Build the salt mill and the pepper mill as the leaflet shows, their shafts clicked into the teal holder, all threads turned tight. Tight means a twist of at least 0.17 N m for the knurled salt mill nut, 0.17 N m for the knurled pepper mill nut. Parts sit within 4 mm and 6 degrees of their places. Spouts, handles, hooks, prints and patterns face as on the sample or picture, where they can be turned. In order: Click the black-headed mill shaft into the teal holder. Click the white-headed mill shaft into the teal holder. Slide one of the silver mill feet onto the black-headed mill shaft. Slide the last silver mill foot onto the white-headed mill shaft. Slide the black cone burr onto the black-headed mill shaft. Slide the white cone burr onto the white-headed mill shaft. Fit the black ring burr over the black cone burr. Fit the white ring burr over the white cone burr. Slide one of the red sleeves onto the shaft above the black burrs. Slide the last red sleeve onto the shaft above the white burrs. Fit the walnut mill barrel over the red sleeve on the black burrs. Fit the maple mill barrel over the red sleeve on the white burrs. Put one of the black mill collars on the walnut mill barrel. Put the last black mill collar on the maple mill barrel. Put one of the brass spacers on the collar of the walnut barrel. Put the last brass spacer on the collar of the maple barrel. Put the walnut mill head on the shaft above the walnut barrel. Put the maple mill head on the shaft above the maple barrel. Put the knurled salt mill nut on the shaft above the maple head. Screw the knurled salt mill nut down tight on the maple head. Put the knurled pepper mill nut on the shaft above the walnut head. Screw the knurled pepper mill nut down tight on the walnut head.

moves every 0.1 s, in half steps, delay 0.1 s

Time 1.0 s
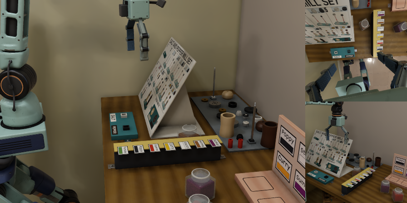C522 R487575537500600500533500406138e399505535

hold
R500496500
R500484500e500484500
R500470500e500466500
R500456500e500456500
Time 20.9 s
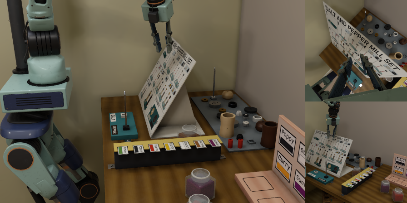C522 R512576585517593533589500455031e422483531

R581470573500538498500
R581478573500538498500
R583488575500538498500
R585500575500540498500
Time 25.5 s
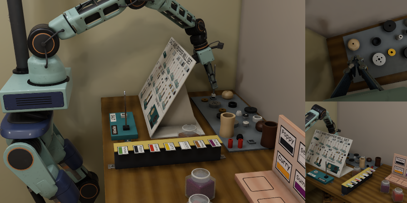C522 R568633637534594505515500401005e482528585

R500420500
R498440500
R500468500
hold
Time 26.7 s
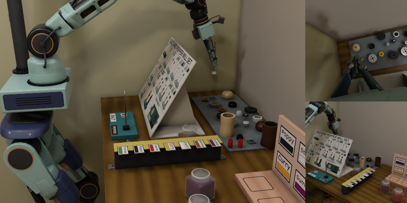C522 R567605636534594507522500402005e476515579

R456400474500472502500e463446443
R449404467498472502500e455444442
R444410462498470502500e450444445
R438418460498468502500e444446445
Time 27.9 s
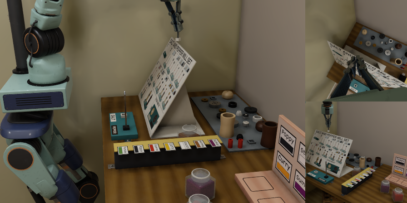C522 R523565612522594527580499439005e433481549

R419566455499466504500e456492478
R421572457500466502500e467498470
R423574455500466502500
R427574454500466502500
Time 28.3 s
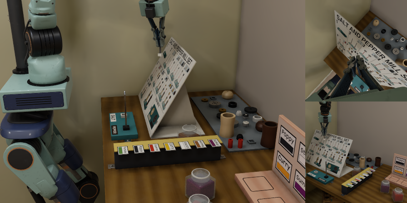C522 R503581601513594532593499464005e421480541

R429574458498468502500
R429576458498470502500
R431578457498470502500
R433580457500470500500
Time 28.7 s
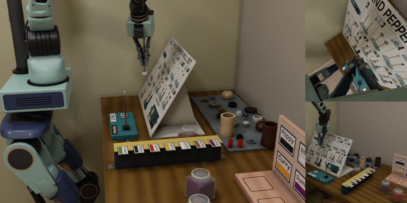C522 R489595593506594534599499485005e421482532

R436580461500472500500
R438580462498476500500
R445584466498478500500
R464576477498484500500
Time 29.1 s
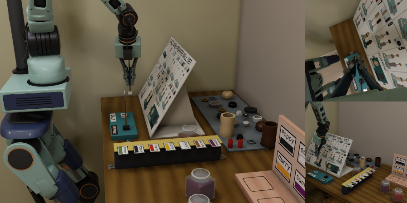C522 R475613584499594535600499506005e424487521

R484560490498490500500
R495534497
R500510498498498500500
hold
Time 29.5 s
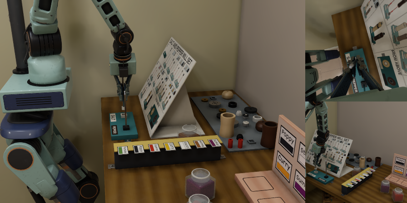C522 R470626581495594534599500514005e434492519

hold
hold
hold
R500510498502500500500
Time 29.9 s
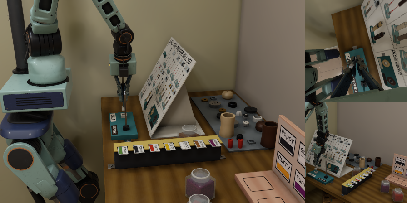C522 R470626581495594534599500515005e434492519

R498520498
R498520498
R500514500
R502510500500500498500
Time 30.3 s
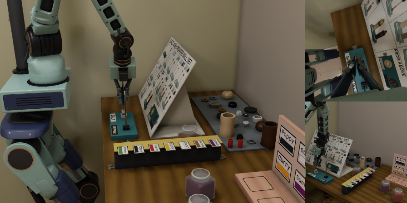C522 R470630581495594535599500515005e437494518

R500510500
R498510500
R500510500
hold
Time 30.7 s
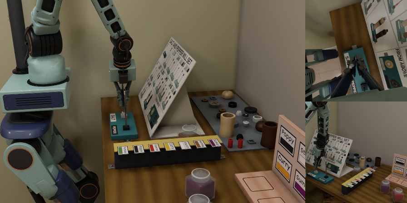C522 R470632581496594535599499515005e439495518

R500502500
hold
hold
R502506500
R502510500
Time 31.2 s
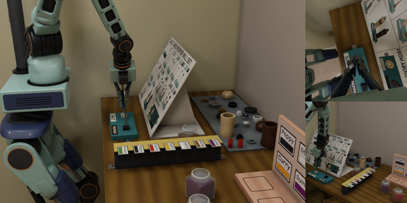C522 R470633581496594535599499515005e440495518

R502512500
R500512500
R502516500
R502522500
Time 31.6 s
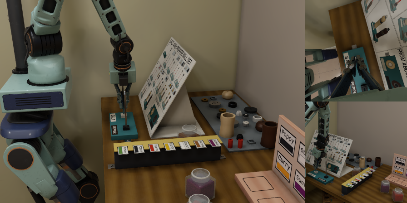C522 R470634581496594535599499515005e441495519

hold
hold
hold
R502504500
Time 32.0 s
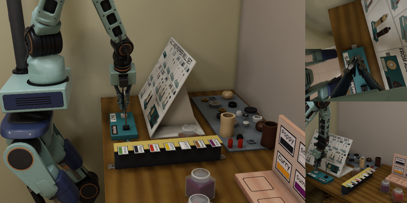C522 R470635581496594535599499515005e443496518

R502500500
R502498500
hold
hold
R502498500500500500522
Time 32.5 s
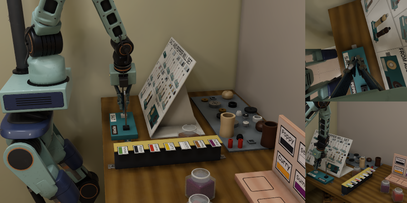C522 R470635581495594535599499515005e442496518

hold
hold
hold
hold
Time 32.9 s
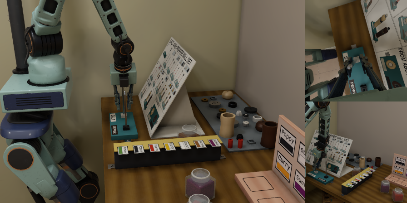C522 R470635581496594535599499515028e442496518

hold
R498488500
R498464500
R498436500
R498412500
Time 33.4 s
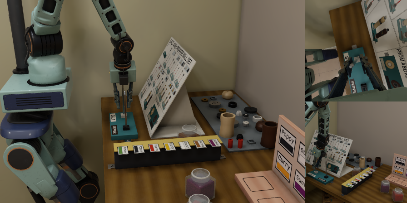C522 R470631581496594535599499515028e439494518

R498400500500502500539
R500394500502506502500
R512400500502514502500
R536412499502526502500
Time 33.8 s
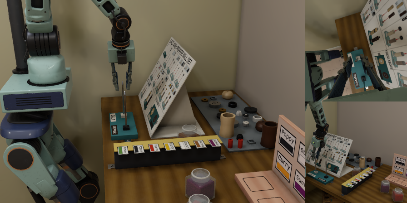C522 R470608581497594534599499511042e413486520

R556428498504534501500
R570440496504538501500
R572450494504538499500
R572454494502538500500
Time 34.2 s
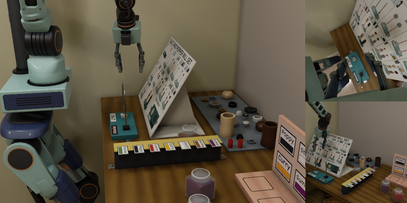C522 R480594580504593535599499490067e409484523

R572458494502538500500
R570462494502538498500e509482547
R568464494502538498500e507482551
R566466495502538498500e511486549
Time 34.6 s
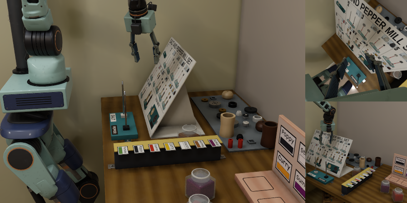C522 R496585579514593534593499463067e411481531

R566466495502538498500
R566468493500538498500
R566470493500538498500
R566474495502536498500
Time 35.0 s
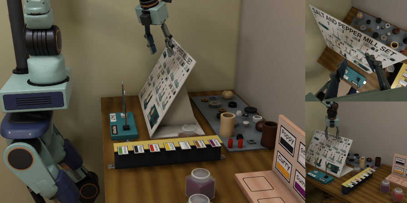C522 R511577577525593528576499435067e415478544

R566476493501538496500
R567480490499538496500
R566484493500538498500
R568490492502538498500
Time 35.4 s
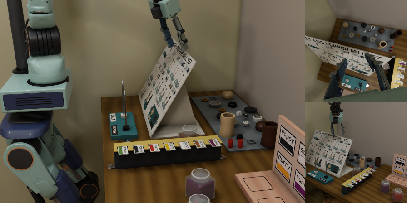C522 R524573575532592522558499419067e420478546

R567494490501538496500
R567500490499538496500
R565506491500538498500
R565514491500538498500
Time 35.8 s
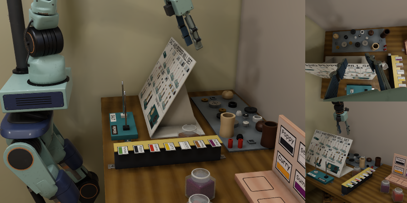C522 R540572573538592511530499405067e434482544

R559522489499538496500
R557530490501538496500
R553538490501538496500
R551544491500538498500
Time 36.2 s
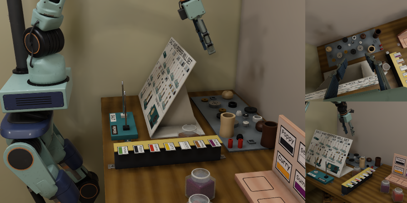C522 R552576571540591502505500400067e443486546

R545548491500538498500
R541554492499538496500
R539558490499538496500
R537560493500538498500
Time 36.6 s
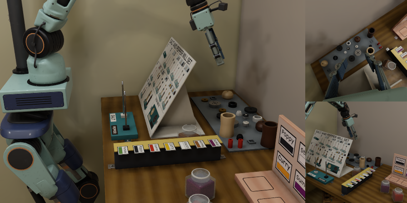C522 R562587569540591490477500403067e455492551

R533564493500536498500
R529568494499538496500e553546529
R525572494499538496500
R523574495500538498500
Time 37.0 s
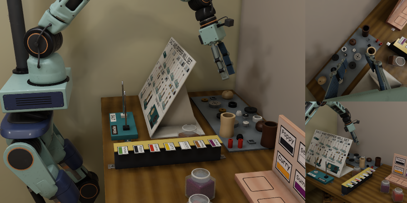C522 R569601568537591479451499413067e467501558

R520578495500538498500
R516584496500536498500
R512586496500536498500
R508592497500536498500
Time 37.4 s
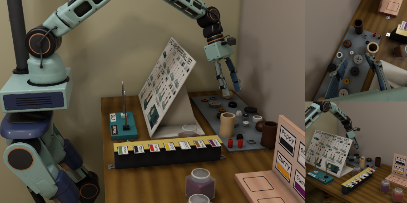C522 R574620566529590468426500432067e480518567

R506584499500530498500
R502572500500520498500
R500546500500510498500
R500520500
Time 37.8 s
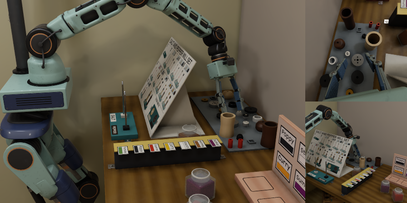C522 R575637566523590462414500448067e486529572

hold
R500498500500500500500
hold
hold
R500518500
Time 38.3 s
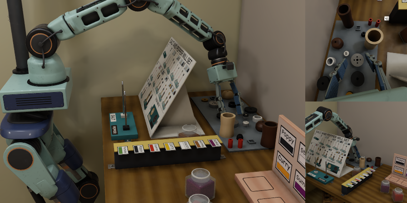C522 R575638566523590462414500449067e486530572

R500536498e510520497
R500540498e510522497
R500530500
R498516502
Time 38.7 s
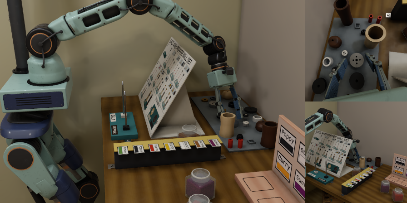C522 R575644566523590462414500449067e487533572

hold
R500500500
R500500500500500500479
hold
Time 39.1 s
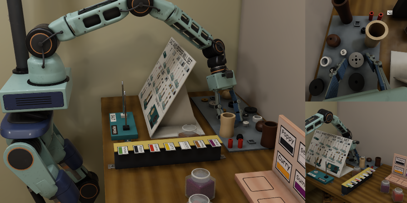C522 R575646566523590462414500449067e488534572

hold
hold
hold
hold
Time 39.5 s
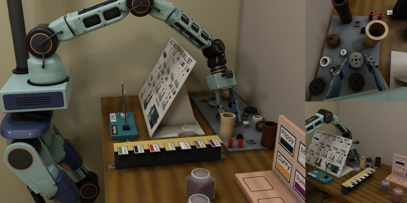C522 R574646566523590462414500449052e488534572

R500500500500500500494
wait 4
R500474500
R500444500500498500500
R498418500500488500500
R498408500500474500500
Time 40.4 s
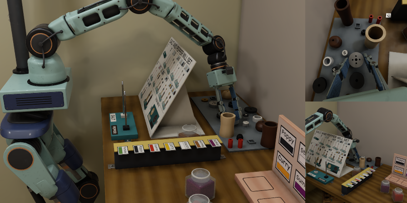C522 R574641566523590462414500448052e486530572

R496404501500466500500
R493408497498464502500e458430462
R492416499498462502500e458436458
R490420497500460502500
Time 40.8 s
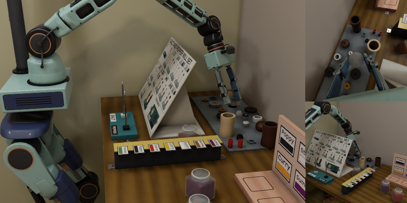C522 R574621566531589468428500430052e478515566

R486424500500462500500
R484428498500462500500
R482430499500462502500
R477432497500462502500
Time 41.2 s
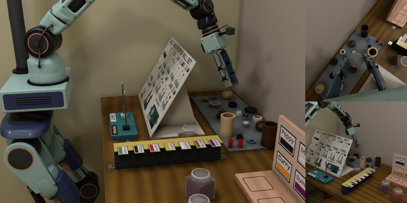C522 R571604566539589478452500412052e468502558

R475436495500462502500
R473438496500460500500
R469442496500460500500
R465446495498462502500e451476456
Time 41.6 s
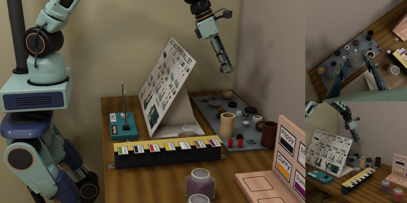C522 R566590565544589491479500402052e456493549

R463446495498462502500e452480458
R463448493500460502500
R459452494500460502500
R457458494500462502500
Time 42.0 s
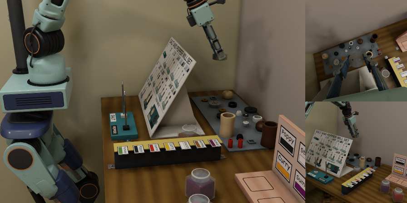C522 R558578564544590503508499400052e445488541

R450462493500460502500
R446466492500460502500
R444476492500460502500
R440486492500460502500e457498466
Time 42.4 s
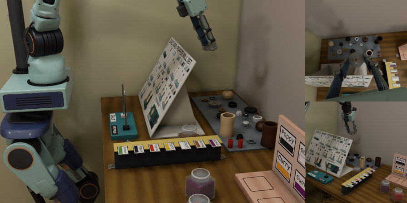C522 R546568562541590517540499408052e432484534

R438496491500462502500e458502462
R436502489500460502500
R436510491500460502500
R436514491500460502500
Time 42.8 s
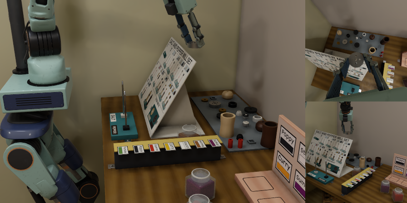C522 R534567561536590526561499421052e425484528

R436518491500460502500
R438520489500462502500
R438522489500462502500
R436524491500460502500
